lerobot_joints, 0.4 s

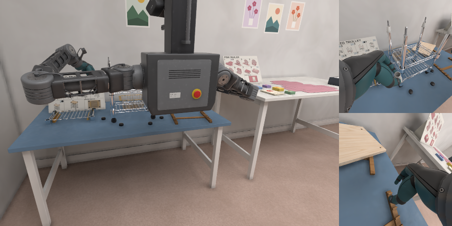R joints 20 65 -30 129 29 -102 92, 454 -367 94, 1 0 -100, 63 -78 1, 25, tips 15 19 124, 15 75 126, 6 44 74, -10 40 66. L joints 99 113 -80 126 123 -66 13, 357 378 317, -8 -52 -85, -99 17 -1, 8, tips 15 -31 124, 15 -63 125, 7 -45 63, -10 -43 55. Torso joints 125. Base. Camera -858 323 529, 89 -30 -34, -31 -95 2
{"right_j1.pos": 20.4, "right_j2.pos": 64.6, "right_j3.pos": -30.1, "right_j4.pos": 128.7, "right_j5.pos": 28.7, "right_j6.pos": -102.0, "right_j7.pos": 91.9, "right_grip.pos": 26, "right_thumb_x.pos": 15.0, "right_thumb_y.pos": 18.9, "right_thumb_z.pos": 124.2, "right_index_x.pos": 15.3, "right_index_y.pos": 74.8, "right_index_z.pos": 125.7, "right_middle_x.pos": 6.3, "right_middle_y.pos": 43.7, "right_middle_z.pos": 74.0, "right_ring_x.pos": -10.0, "right_ring_y.pos": 39.9, "right_ring_z.pos": 65.5, "left_j1.pos": 98.9, "left_j2.pos": 113.3, "left_j3.pos": -79.8, "left_j4.pos": 126.0, "left_j5.pos": 122.5, "left_j6.pos": -65.7, "left_j7.pos": 12.9, "left_grip.pos": 8, "left_thumb_x.pos": 15.1, "left_thumb_y.pos": -31.5, "left_thumb_z.pos": 124.5, "left_index_x.pos": 15.2, "left_index_y.pos": -62.8, "left_index_z.pos": 125.4, "left_middle_x.pos": 7.0, "left_middle_y.pos": -45.3, "left_middle_z.pos": 63.2, "left_ring_x.pos": -10.2, "left_ring_y.pos": -42.5, "left_ring_z.pos": 55.5, "t1.pos": 125.4, "forward.pos": 0.0, "left.pos": 0.0, "turn_left.pos": 0.0}

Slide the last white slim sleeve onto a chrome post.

{"right_j1.pos": 20.5, "right_j2.pos": 64.6, "right_j3.pos": -30.1, "right_j4.pos": 128.7, "right_j5.pos": 28.7, "right_j6.pos": -102.0, "right_j7.pos": 91.9, "right_grip.pos": 26, "right_thumb_x.pos": 14.9, "right_thumb_y.pos": 19.1, "right_thumb_z.pos": 124.2, "right_index_x.pos": 15.2, "right_index_y.pos": 74.6, "right_index_z.pos": 125.7, "right_middle_x.pos": 6.3, "right_middle_y.pos": 44.0, "right_middle_z.pos": 73.3, "right_ring_x.pos": -9.5, "right_ring_y.pos": 40.1, "right_ring_z.pos": 64.8, "left_j1.pos": 99.1, "left_j2.pos": 98.9, "left_j3.pos": -61.4, "left_j4.pos": 120.7, "left_j5.pos": 112.8, "left_j6.pos": -74.8, "left_j7.pos": 42.8, "left_grip.pos": 0, "left_thumb_x.pos": 16.0, "left_thumb_y.pos": -42.1, "left_thumb_z.pos": 121.5, "left_index_x.pos": 17.3, "left_index_y.pos": -52.1, "left_index_z.pos": 122.2, "left_middle_x.pos": 6.9, "left_middle_y.pos": -45.3, "left_middle_z.pos": 63.1, "left_ring_x.pos": -10.2, "left_ring_y.pos": -42.2, "left_ring_z.pos": 56.1, "t1.pos": 125.7, "forward.pos": 0.0, "left.pos": 0.0, "turn_left.pos": 0.0}
